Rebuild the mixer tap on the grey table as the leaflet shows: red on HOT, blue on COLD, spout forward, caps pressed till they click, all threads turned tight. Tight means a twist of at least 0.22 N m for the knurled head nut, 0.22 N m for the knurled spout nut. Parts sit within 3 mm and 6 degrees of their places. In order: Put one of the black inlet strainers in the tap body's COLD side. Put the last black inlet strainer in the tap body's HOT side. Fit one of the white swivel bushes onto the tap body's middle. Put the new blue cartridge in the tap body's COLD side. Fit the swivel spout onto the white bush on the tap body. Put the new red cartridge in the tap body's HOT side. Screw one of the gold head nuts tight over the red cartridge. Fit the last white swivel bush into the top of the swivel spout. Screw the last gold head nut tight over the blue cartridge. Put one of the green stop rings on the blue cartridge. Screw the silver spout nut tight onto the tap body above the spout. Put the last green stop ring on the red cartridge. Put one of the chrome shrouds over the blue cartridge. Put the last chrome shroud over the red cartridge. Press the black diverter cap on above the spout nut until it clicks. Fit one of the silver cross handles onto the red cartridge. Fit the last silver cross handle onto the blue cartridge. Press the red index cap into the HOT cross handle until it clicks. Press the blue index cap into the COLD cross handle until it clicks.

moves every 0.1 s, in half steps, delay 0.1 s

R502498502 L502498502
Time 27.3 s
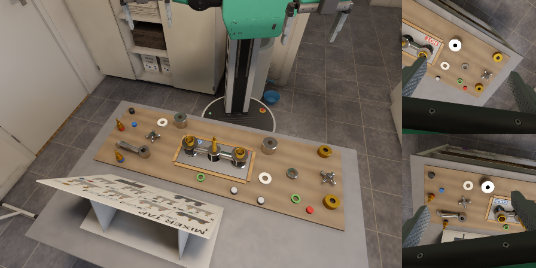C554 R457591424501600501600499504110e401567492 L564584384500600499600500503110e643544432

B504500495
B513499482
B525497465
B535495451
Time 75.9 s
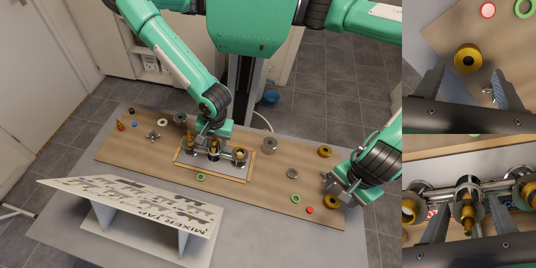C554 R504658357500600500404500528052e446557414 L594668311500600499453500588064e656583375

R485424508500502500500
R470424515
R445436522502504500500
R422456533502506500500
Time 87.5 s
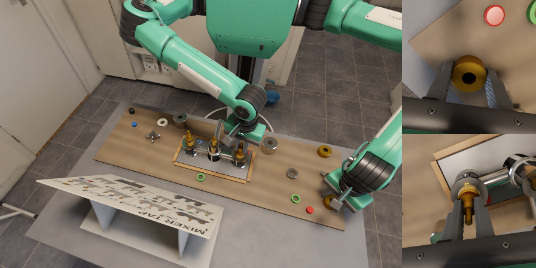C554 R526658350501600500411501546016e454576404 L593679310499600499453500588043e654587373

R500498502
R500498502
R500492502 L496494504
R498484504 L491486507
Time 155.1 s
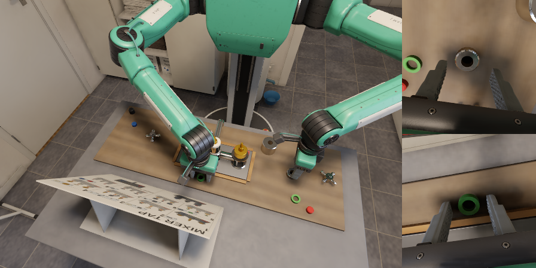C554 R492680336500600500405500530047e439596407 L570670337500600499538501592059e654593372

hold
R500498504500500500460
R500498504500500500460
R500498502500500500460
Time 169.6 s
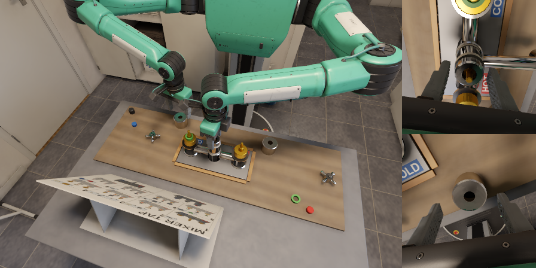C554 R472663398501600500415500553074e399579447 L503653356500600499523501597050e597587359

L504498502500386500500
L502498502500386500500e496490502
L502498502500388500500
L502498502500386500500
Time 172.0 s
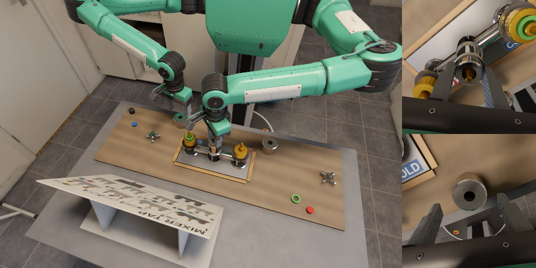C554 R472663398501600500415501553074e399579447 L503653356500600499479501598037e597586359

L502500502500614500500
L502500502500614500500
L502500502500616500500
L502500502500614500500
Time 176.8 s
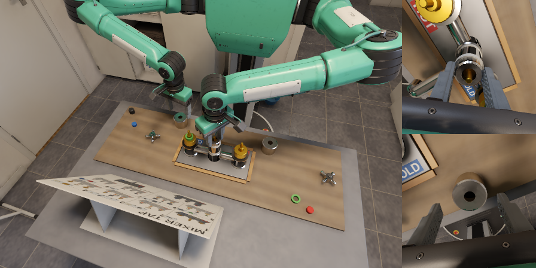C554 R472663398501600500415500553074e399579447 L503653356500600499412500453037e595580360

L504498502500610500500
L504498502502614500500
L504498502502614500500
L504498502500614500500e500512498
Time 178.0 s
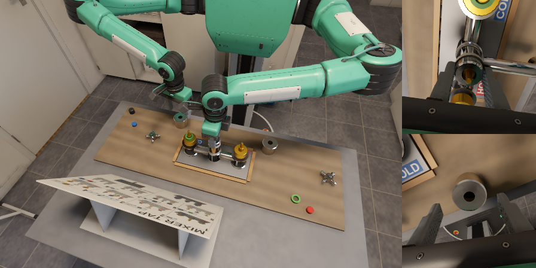C554 R472663398501600500415500553074e399579447 L503654356500600499562501578037e597588359

L504498502500614500500
L504498502500614500500
L504498502500614500500
L504498500500614498500e498504500
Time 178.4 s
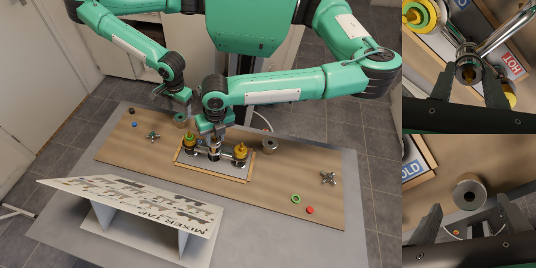C554 R472663398501600500415501553074e399579447 L503654356499600499600501502037e597590359

L504498500500614498500
L504498500500614498500
L504498500500614498500
L504498502500610498500
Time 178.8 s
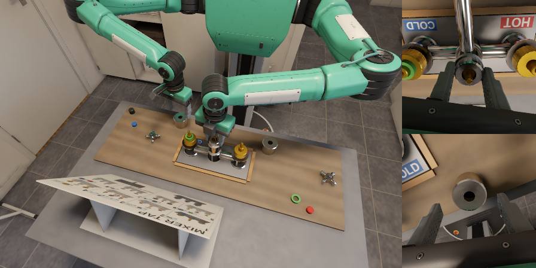C554 R472663398501600500415501553074e399579447 L503654356499600500573500432037e597591359

L504498502500574500500
L504498502500528500500
hold
hold
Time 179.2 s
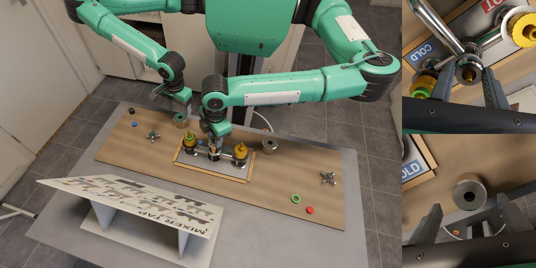C554 R472663398501600500415501553074e399579447 L503654356500600500547500412037e597592359

L504498502500500500513
hold
hold
L502498500
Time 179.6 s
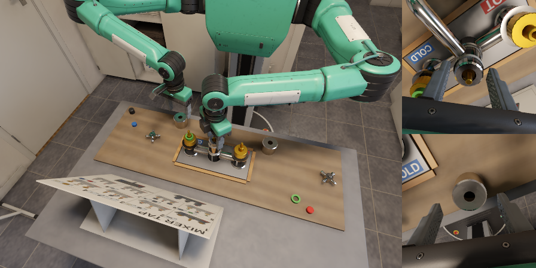C554 R472663398501600500415500553074e399579447 L504654356500600500547500412050e597592359

L502498500500482500500
L502498502500436500500e492490501
L502498502498400500500
L502496502500388500500
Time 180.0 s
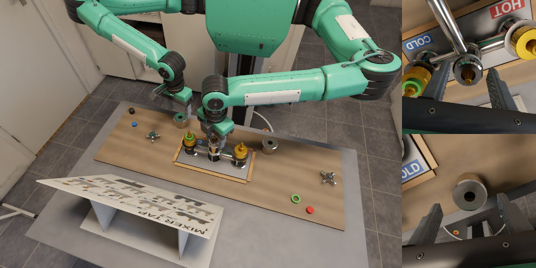C554 R472663398501600500415500553074e399579447 L504654356500600499580500440050e597590359

L502496502500386500500
L502498500500386500500
L502500500500386500500
L502498502500388500500
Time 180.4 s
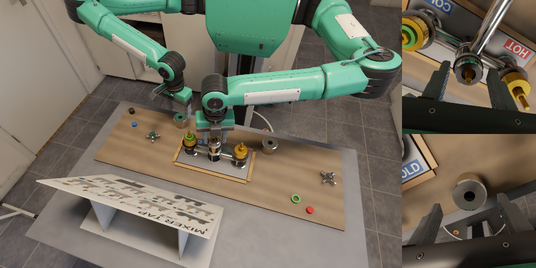C554 R472663398501600500415500553074e399579447 L503654356500600500597500523050e597589359

L502498502498386500500
L502498502498386500500e496488502
L502498502500386502500
L502498502500386502500
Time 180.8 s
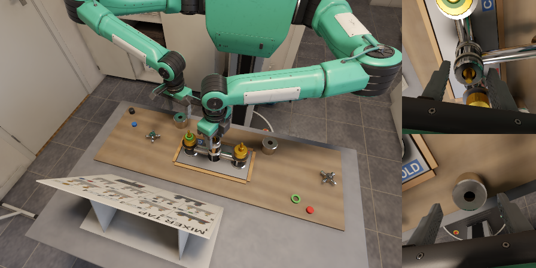C554 R472663398501600500415500553074e399579447 L503654356500600499545501589050e597587359

L504498500500386500500
L502498502500386500500
L502498502500386500500
L502498502500386500500e496488502
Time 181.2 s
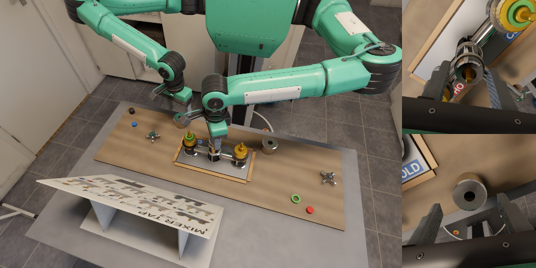C554 R472663398501600500415500553074e399579447 L503654356500600500459500591050e596586359

L502498502498386500500
L502498502498386500500
L502498502500386500500
L502498500500388500500
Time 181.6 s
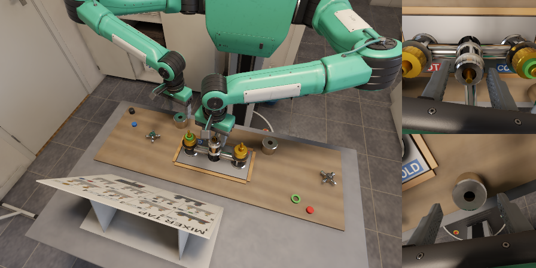C554 R472663398501600500415500553074e399579447 L503654356500600499404500527050e596583360

L502498500500386500500
L502498502500386500500e494484503
L504498502500404500460
L502496502500450500460
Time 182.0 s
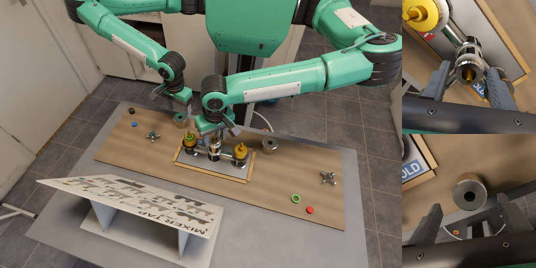C554 R472663398501600500415500553074e399579447 L503654356500600499415500448039e595580360

L502498502500486500461
hold
L502498502500520500500
L504498502500564500500
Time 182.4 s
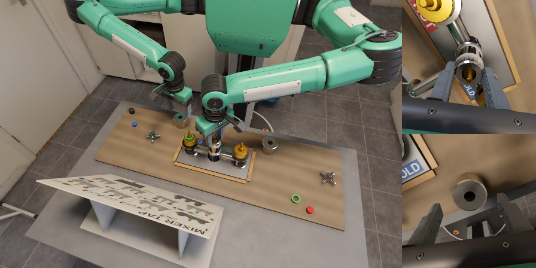C554 R472663398501600500415500553074e399579447 L503654356500600499412500453037e595580360

L504500502500600500500
L504500502500612500500
L502500502500614500500
L502500502500614500500
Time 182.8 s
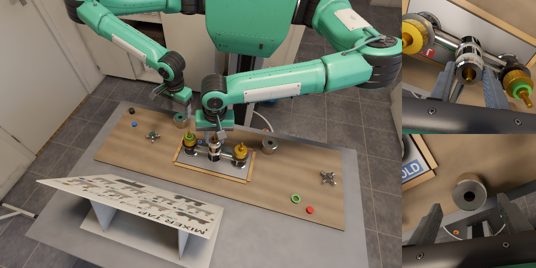C554 R472663398501600500415500553074e399579447 L503654356500600499403500526037e596583360

L502500502500614500500
L504500502500614500500e502512498
L504500502500614500500
L504500502500614500500
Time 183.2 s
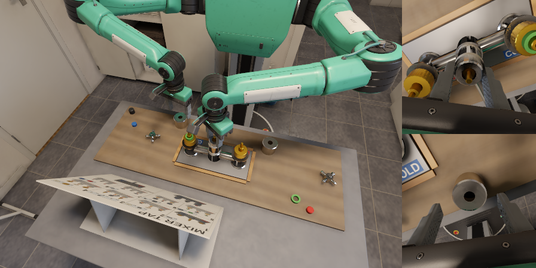C554 R472663398501600500415501553074e399579447 L503654356500600499468501595037e596586359

L502500502500616500500
L502500502500616500500e496508500
L502500502500614500500
L504500502500614500500
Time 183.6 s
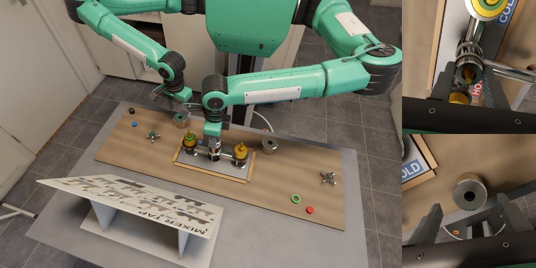C554 R472663398501600500415500553074e399579447 L503654356499600499544501590037e597587359

L504500502500614500500
L504500502500614498500
L504500502500614498500
L504500502500614500500e496504500
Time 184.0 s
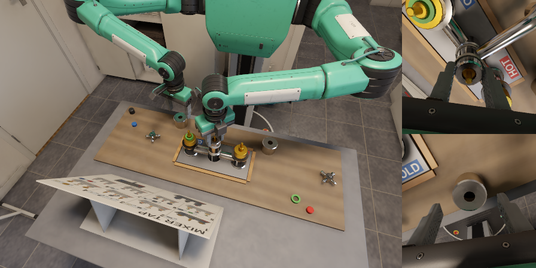C554 R472663398501600500415500553074e399579447 L503654356499600499597501524037e597590359

L504500502500614498500
L504500502500614498500
L504500502500614498500
L504500502500614498500
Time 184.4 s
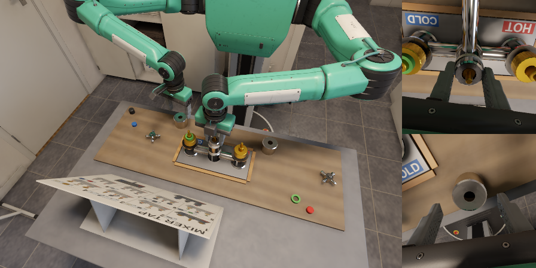C554 R472663398501600500415501553074e399579447 L503654356499600499580500440037e597591359

L504500502500596498500
L504500502500552498500
hold
hold
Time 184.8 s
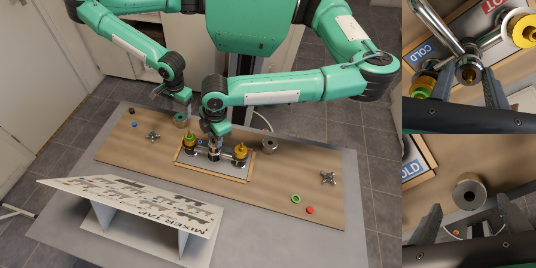C554 R472663398501600500415500553074e399579447 L504654356500600499547499412037e597592359

L502500500500518500500
L502500500500534500500
L502498500500524500500
L502498500500508500500
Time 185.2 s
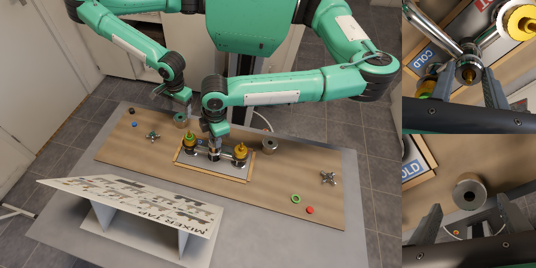C554 R472663398501600500415501553074e399579447 L503654356500600500532500405036e597592359

hold
hold
L502498502500500502515
hold
hold
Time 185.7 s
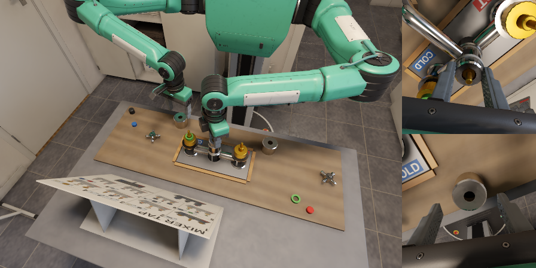C554 R472663398501600500415500553074e399579447 L503654356500600500531500405048e597592359

hold
L502498500500474500500
L502498500500432500500e494490501
L502498502500428500500
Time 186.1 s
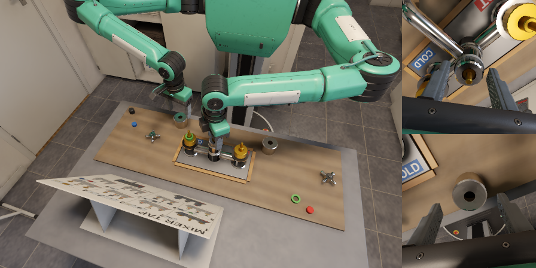C554 R472663398501600500415500553074e399579447 L503654356500600500546500411050e597591359

L502498502500462500500
hold
hold
L504498502500502500460
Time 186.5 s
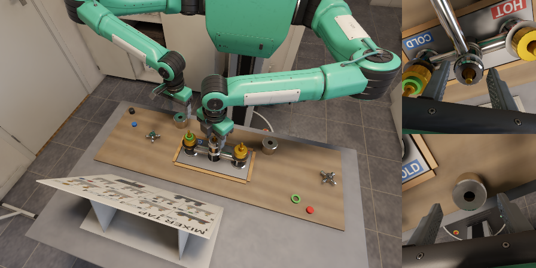C554 R472663398501600500415500553074e399580447 L503654356500600500567500426050e597590359

L504498502500500500460
L502498502500500500460
hold
L502498500498514500500
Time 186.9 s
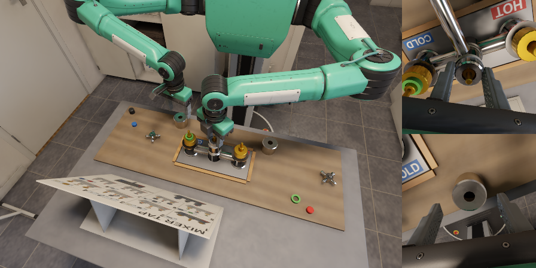C554 R472663398501600500415500553074e399580447 L503654356500600500567500426037e597590359

L502498500498540500500
L502498502500546500500
L504498502500526500500
hold
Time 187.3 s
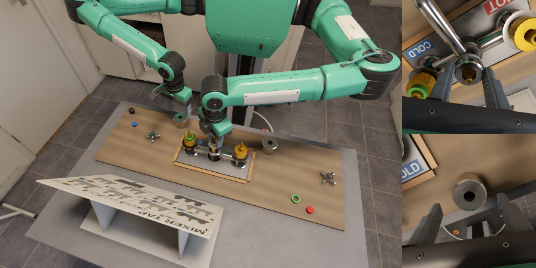C554 R472663398501600500415500553074e399580447 L503654356500600499549499413037e597591359

hold
L504498502500502500513
hold
hold
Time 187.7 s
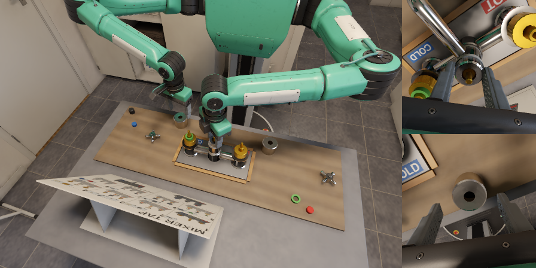C554 R472663398501600500415500553074e399580447 L503654356500600499548499412050e597591359

L502498500
L502492500
L502482502
L508466497
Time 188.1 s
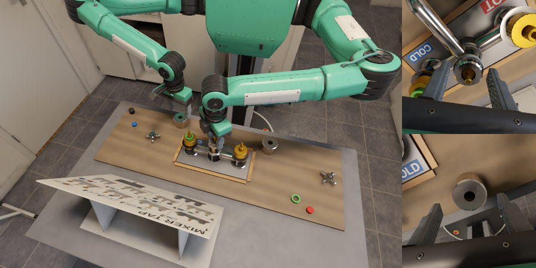C554 R472663398501600500415500553074e399580447 L504653356500600499547499412050e597590359

L519446490500498500500
L539442478500492500500
L560452465500482500500
L578470452500472500500
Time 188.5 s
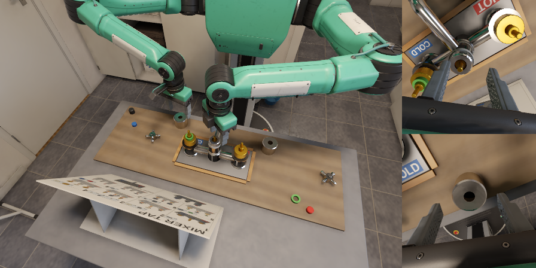C554 R472663398501600500415501553074e399580447 L509642352500600499551499414050e605585359

L586492447500466500500
L589508446500462500497
L589520446500460500500e570512508
L586528447500458500500e561514509
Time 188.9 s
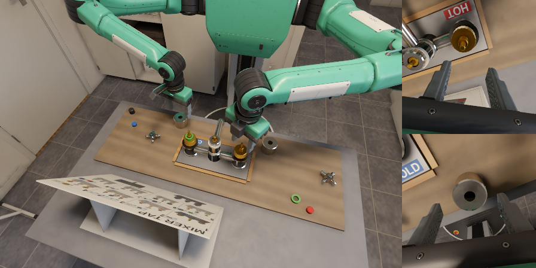C554 R473663398501600500415500553074e399579447 L528642340500600499573500431047e622586361

L584534449500458500500e555516510
L582538449500460500500
L580542451500460500500
L578546452498460500500
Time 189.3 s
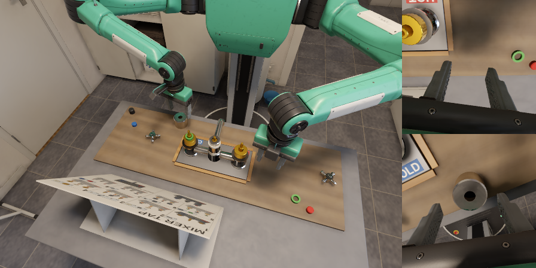C554 R473663398501600500415500553074e399579447 L547650328499600500591500458047e635590364

L576550454498462500500
L567552459500468500500
L556552466500478498500
L541546474498486500500
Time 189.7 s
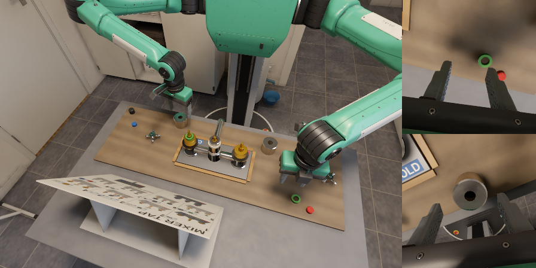C554 R473663398501600500415500553074e399579447 L562661317500600500599500483047e643596366

R500500502 L528540485
L517532492
L506522499500500500500
L500512502
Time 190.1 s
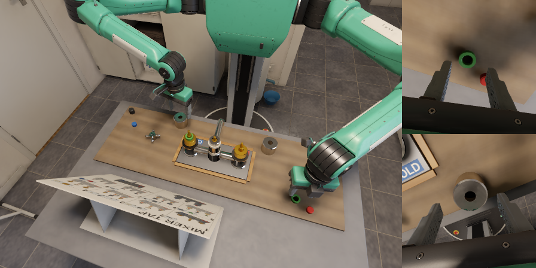C554 R473663398501600500415500553074e399579447 L568671314499600499599500487047e644600367

hold
hold
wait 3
L498498502
hold
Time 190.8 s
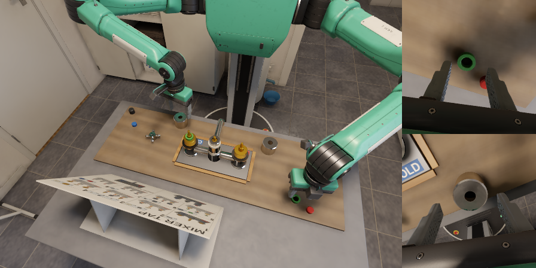C554 R473663398501600500415500553074e399579447 L568671314499600499599500487047e644600367

hold
hold
L500506504e491496495
L498516504e489502495
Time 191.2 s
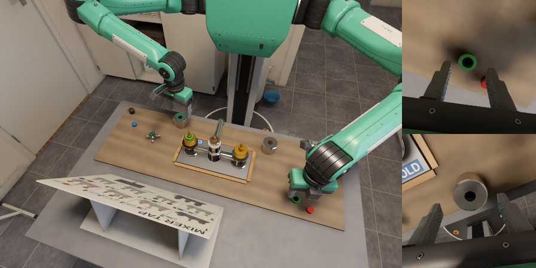C554 R473663398501600500415500553074e399580447 L567672314500600499599500487047e644599367

L496522502
L498524502
L500522502
L502516502
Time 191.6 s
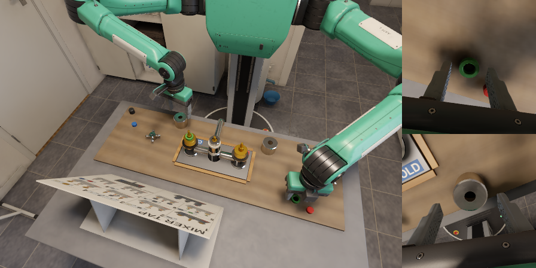C554 R473663398501600500415500553074e399580447 L567678314500600499599500487047e642602366

L500510502
L500504502
hold
L500498502500500498460
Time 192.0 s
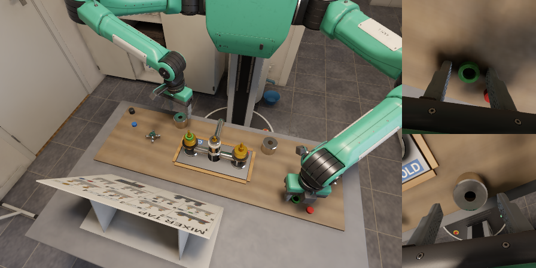C554 R473663398501600500415500553074e399580447 L567679314500600500599500487045e642602366

L500498502500500498460
L500498502500500500466
hold
hold
hold
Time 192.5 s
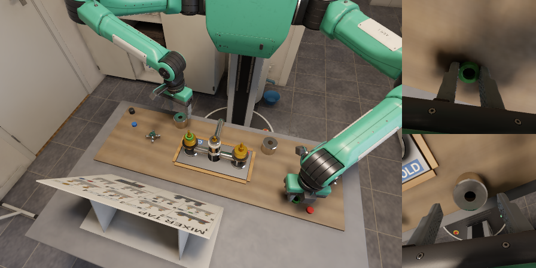C554 R473663398501600500415500553074e399580447 L567679314500600500599500487027e642602366

L498488504
L493476509
L480460518
L467450528
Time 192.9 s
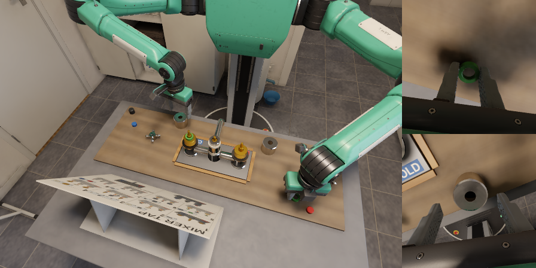C554 R473663398501600500415500553074e399580447 L565675316500600500599500487027e642600366

L453440539
L446434548500500500500
L442432552
L438434551
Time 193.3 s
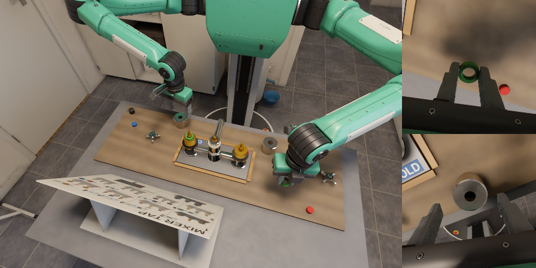C554 R473663398501600500415500553074e399580447 L553661325500600499599500487027e638595365

L438438553500500500500
L436440553e459466489
L438444553
L438450553
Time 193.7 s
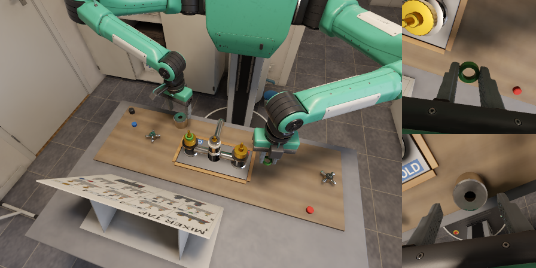C554 R473663398501600500415500553074e399580447 L537646338500600499599500487027e629587362

L442458550
L449468545
L460484536
L471498529
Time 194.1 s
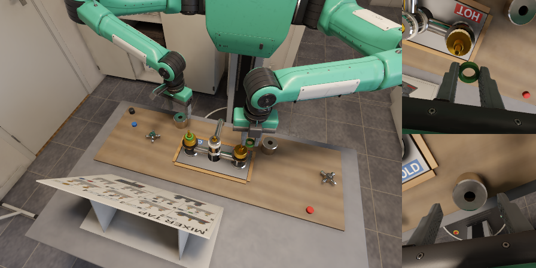C554 R472663398501600500415500553074e399580447 L527641346500600499599500487027e620584361

L484508518
L495510507
L500506502
hold
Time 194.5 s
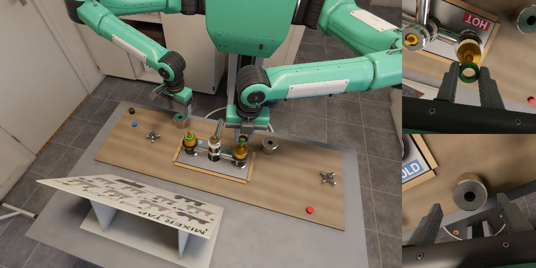C554 R473663398501600500415500553074e399580447 L525643349500600499599500487027e618585360

hold
L502498502
hold
L504498502
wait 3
R502512502 L502512502
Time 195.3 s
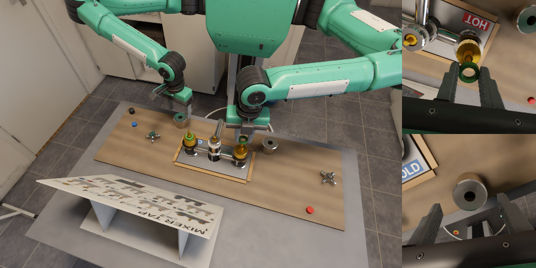C554 R473663398501600500415500553074e399580447 L525643349500600499599500487027e618585360

R502526502 L502526504
R500534502 L502530504
R500538502 L502528502
R502532502 L502524502
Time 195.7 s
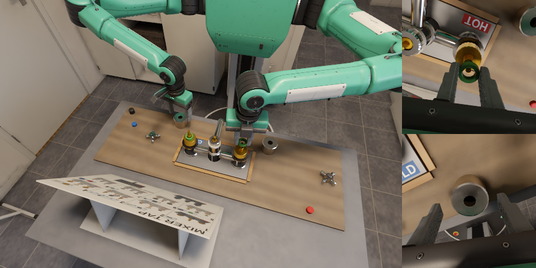C554 R472670398501600500415500553074e399584446 L525649349500600499599500487027e618588360

R502524502 L502518502
R502514502 L502516502
R502508502500500500460 L502514502
R502502502500500500460 L500512502
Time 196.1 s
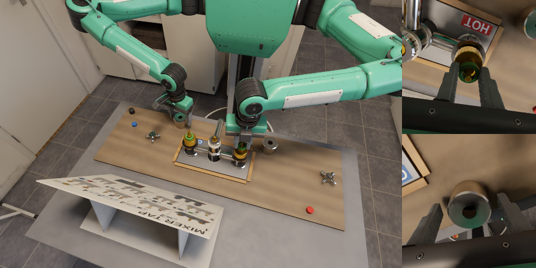C554 R472675398501600500415500553074e399586445 L525653349500600499599500487027e618590360

R502500502500500502460 L502514502
R502498502500500502460 L502510502
R502498502500500500490 L502506502
R500498502500500500490
